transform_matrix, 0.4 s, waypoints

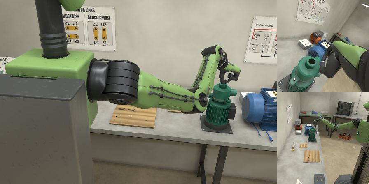R 606 -603 265, 18 -12 -98, 36 -91 18, 0, tips 17 34 107, 19 55 108, 6 45 63, -10 43 56. Base. Camera -530 -286 767, 88 10 -46, 12 -99 2
matrix: 0.915 0.362 0.176 0.606 0.385 -0.915 -0.121 -0.603 0.117 0.178 -0.977 0.265; gripper: 0.000; thumb: 0.017 0.034 0.107; index: 0.019 0.055 0.108; middle: 0.006 0.045 0.063; ring: -0.010 0.043 0.056
base: 0.000 0.000 0.000

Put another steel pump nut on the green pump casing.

matrix: 0.948 0.318 0.004 0.577 0.318 -0.948 -0.008 -0.622 0.001 0.009 -1.000 0.228; thumb: 0.018 0.041 0.103; index: 0.020 0.050 0.105; middle: 0.006 0.046 0.063
